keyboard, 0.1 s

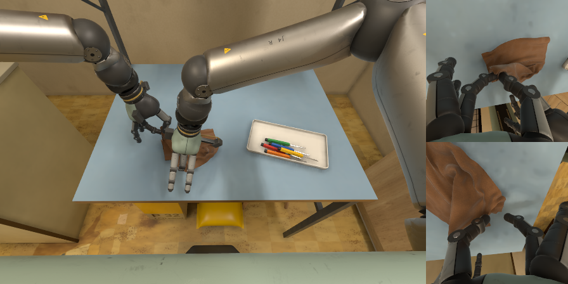R -96 525 299, -23 97 -5, 0 -5 -100, 24, tips 0 -22 145, 23 102 129, 0 20 147, -23 103 129. L -169 491 388, 25 97 0, 97 -25 1, 0, tips 0 11 145, 23 -78 145, 0 -5 147, -23 -77 145. Base. Camera 574, 0 82 57, 100 0 0

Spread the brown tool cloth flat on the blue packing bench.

R> a1 f3 l1 L> f1 s1
